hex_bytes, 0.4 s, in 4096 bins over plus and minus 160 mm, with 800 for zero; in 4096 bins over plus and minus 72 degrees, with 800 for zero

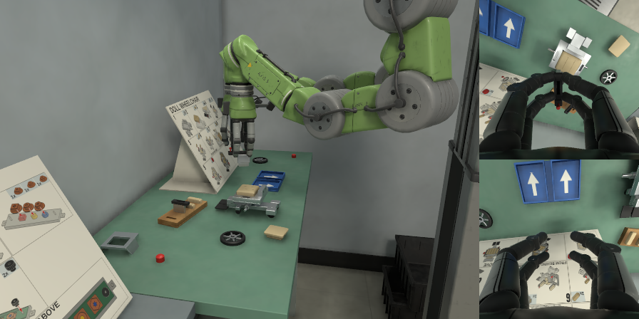R -19 302 1196, 0 100 0, -30 0 -95, 35, tips 18 -26 147, 18 25 146, -18 25 146, -18 -25 146. L 4 281 988, -1 100 0, 13 0 -99, 7, tips 19 9 146, 18 -13 146, -18 -12 146, -18 11 145. Base. Camera 1245, 0 29 96, 100 1 0

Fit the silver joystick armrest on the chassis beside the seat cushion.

8007FC801800800800B9280080080080080080080080080080080080093D773A087FE806A36FFF800800800800800800800800800800800800800800800
